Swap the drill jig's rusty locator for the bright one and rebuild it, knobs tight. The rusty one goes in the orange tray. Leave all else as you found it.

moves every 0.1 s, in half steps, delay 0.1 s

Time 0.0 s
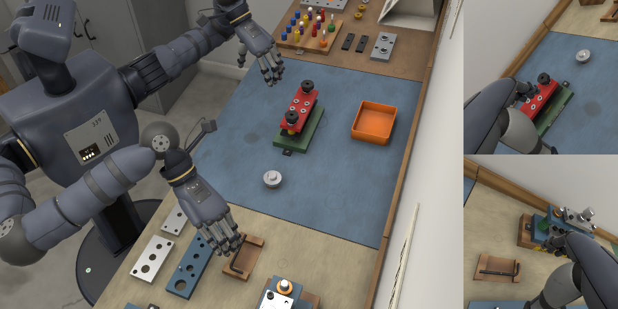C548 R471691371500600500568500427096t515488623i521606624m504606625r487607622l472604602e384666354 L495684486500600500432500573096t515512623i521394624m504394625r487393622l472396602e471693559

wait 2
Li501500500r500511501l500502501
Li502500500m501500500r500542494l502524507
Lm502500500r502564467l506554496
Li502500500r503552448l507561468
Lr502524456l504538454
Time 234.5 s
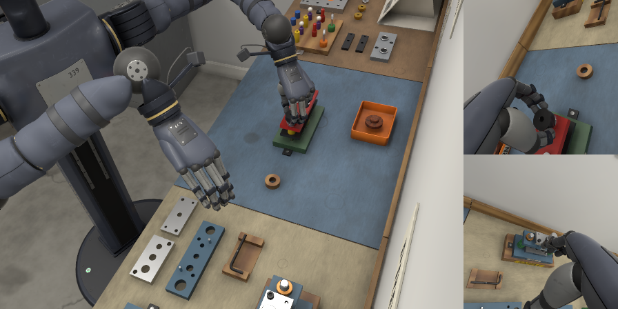C548 R471651371500600500568500427096t515488623i521606624m504606625r487607622l472604602e384627354 L517701460500600499461501592030t517476624i524431625m506431625r490457556l478458551e476650555

hold
hold
L498498498502536500500
L498498500502570500500
L500498498498568500500t495482495m500510497
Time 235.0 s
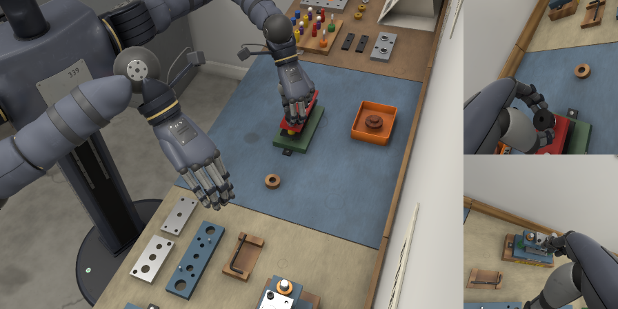C548 R470651371500600500568500427096t515488623i521606624m504606625r487607622l472604602e384627354 L517701460500600500471500596030t516476624i524431625m506431625r490457556l478458551e477650554

L498496498498538500500
hold
hold
L498498498500542500500
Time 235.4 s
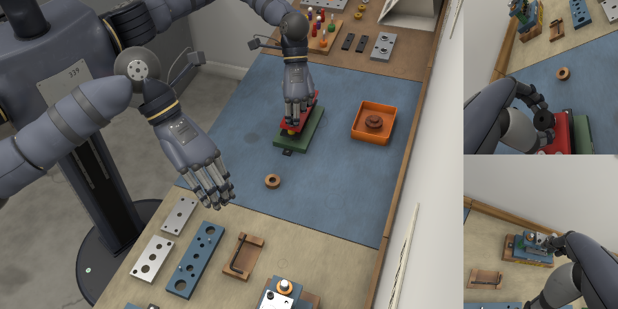C548 R471651371500600500568500427096t515488623i521606624m504606625r487607622l472604602e384627354 L517701460500600500502500600030t516477624i523431625m506431626r490457556l478458551e480648551

L498498500502582500500t494483495i500505499m500509497
L500498498500566500500
L500498498498530500500
Lt491482495m501507497
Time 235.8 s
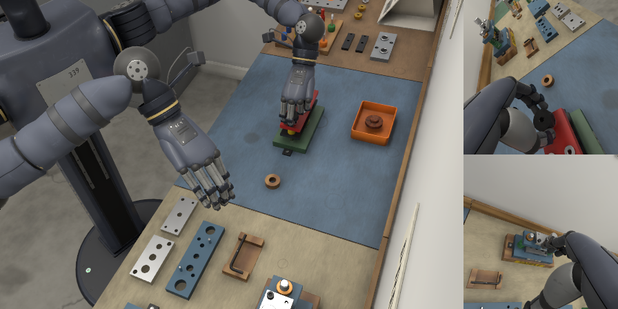C548 R471651371500600500568500427096t515488623i521606624m504606625r487607622l472604602e384627354 L517701460500600500539500592030t517477624i524431625m506432625r490457556l478458551e485645545

L498498498
L498498498
hold
Lt494488497i500504499m500506498
L498496498t498497500i500501500m500501500
L498492498t500501500i500499500m500499500
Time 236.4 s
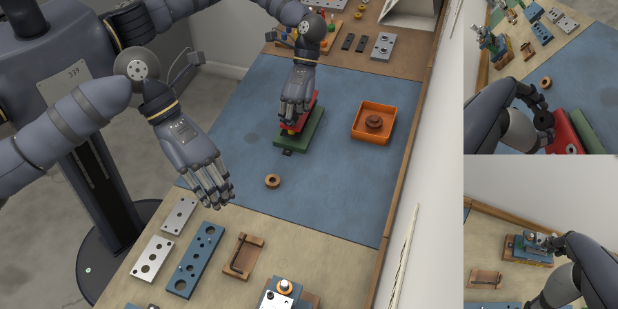C548 R471651371500600500568500427096t515488623i521606624m504606625r487607622l472604602e384627354 L517701460500600499542501591031t518477624i524431625m506432625r490457556l478458551e486645544

L500480500502500500500t500502500i500497500m500497500
L504470506502496500500t500503500i500496500m500496500
L509468520500484500500t499504500i500494500m500493500r500501501l500500501
L514474533500472500500t498504500r500502504l501502503
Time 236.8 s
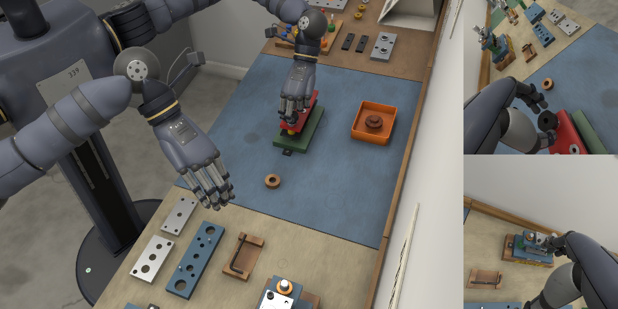C548 R470651371500600500568500427096t515488623i521606624m504606625r487607622l472604602e384627354 L517696460500600500540500592037t518480625i524428625m506428626r490457556l478458551e484645546

L516482541500466500500r500501503l501503504
L518488543500464500500r500502506l500501504
L518492543500464500500t499500500r500501504l500500502
L520494541500466500500r500500504l500500502
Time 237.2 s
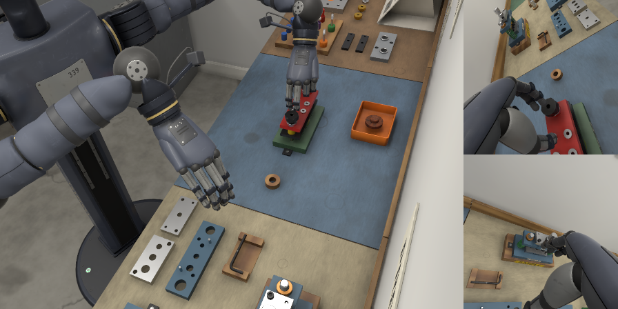C548 R470651371500600500568500427096t515488623i521606624m504606625r487607622l472604602e384627354 L520693468500600500518500598044t516483625i524424625m506423626r490459560l478460555e479648552

L520496541500466500500r500500502
L518498541500464500500i500499501r500500502l501500502
L518502543502464500500r500500502
L518504543502464500500r500500502l501500502e471520521
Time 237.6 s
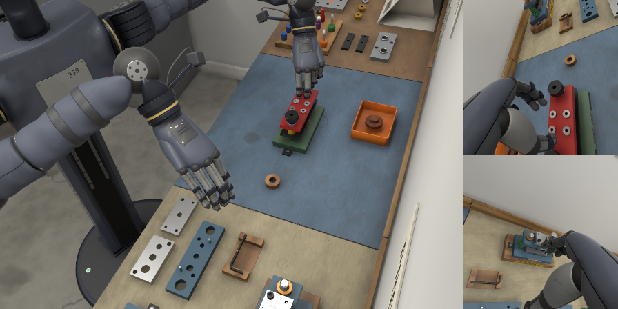C548 R470651371500600500568500427096t515488623i521606624m504606625r487607622l472604602e384627354 L525692479500600499487500599045t516483625i524423626m506423626r490459564l478460557e470652560

L518510541500466500500
L518516537500468498500
L514528531500474498500l500501501
L509532522500482500500t499494500i500507500m500506500
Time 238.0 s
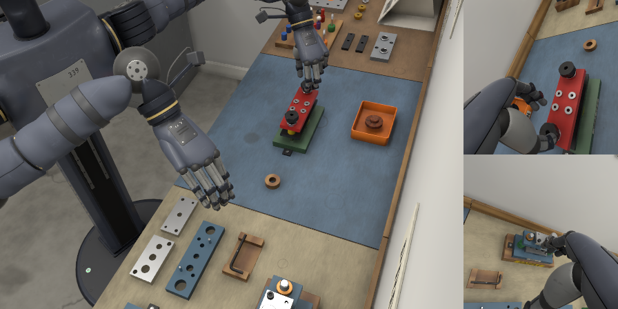C548 R470651371500600500568500427096t515488623i521606624m504606625r487607622l472604602e384627354 L529695487500600500463500593045t516483625i524423626m506423626r490459566l479460559e464655564

L503530510502490500500
L500522502i500507500m500506500
L500512500500500500500t500495500m500505500
L500504500t501491498i499506498m500505498r500500499l501500499
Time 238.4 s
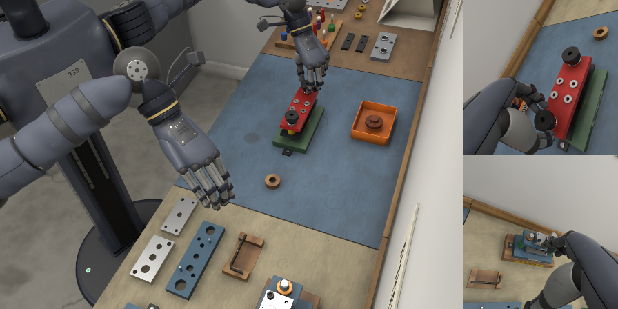C548 R470651371500600500568500427096t515488623i521606624m504606625r487607622l472604602e384627354 L530700490500600500457500590034t515478625i524430626m506429626r490459566l478461560e463655565

Lt502479494i498511496m500509496r500500497l501500497
Lt502474492i498513496m500512495
Lt502478494i499511498m500510497r500500497l501500497
Lt501485496i499507498m500507498r500500497l501499497
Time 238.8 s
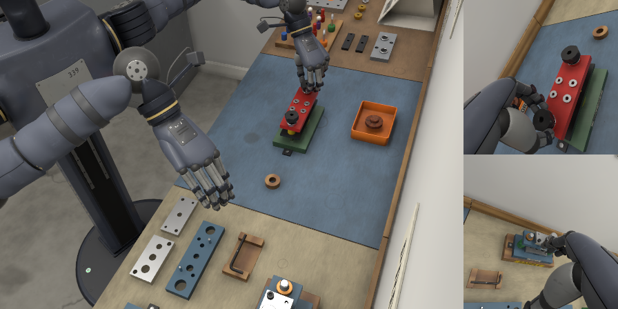C548 R470651371500600500568500427096t515488623i521606624m504606625r487607622l472604602e384627354 L530701490500600500457500590030t515476624i524432625m506430625r490460564l479461557e463655565

Lt501486496i499507498
Lt501487497i499506498m500506498r500500497l500500498
Lr500499497l500500498
L502500500t501486497i499507499l500500498
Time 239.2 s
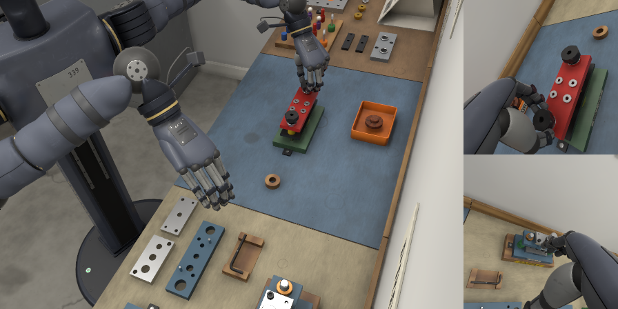C548 R470651371500600500568500427096t515488623i521606624m504606625r487607622l472604602e384627354 L530701490500600500457500590030t515476624i524432625m507430625r490460560l479460554e463655565

Lt501485497m499507498r500499497l500499498
Lt500484496
Li499508498r500499498l500499499
L500502500500502500500l500499499
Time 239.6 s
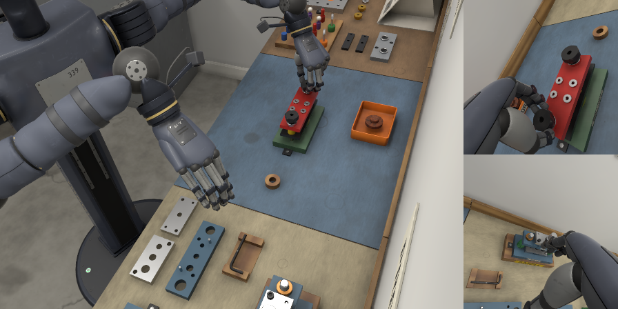C548 R470651371500600500568500427096t515488623i521606624m504606625r487607622l472604602e384627354 L530701490500600500457500590030t515476624i524432625m506430625r490459557l479460552e463655564

L500502500500530500500t501483496m500508498r500499499
L502502500500568500500r499499499
L502502500500592500500t499483496l500499500
L500502498500604500500m500506498
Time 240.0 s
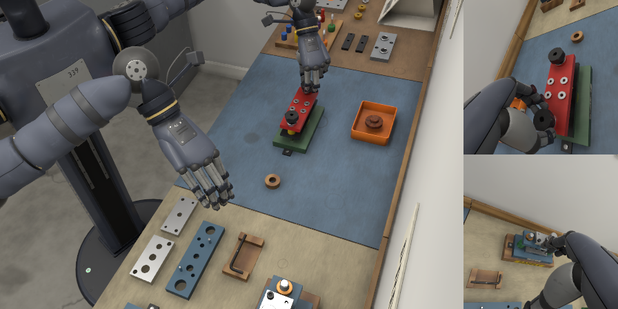C548 R470651371500600500568500427096t515488623i521606624m504606625r487607622l472604602e384626354 L531701490500600500499500600030t519476624i524432625m506431625r490457556l478458551e470653560

L500500498500588500500t495484496
L500500498500546500500
Lt493484496m501505498
Lt492484496
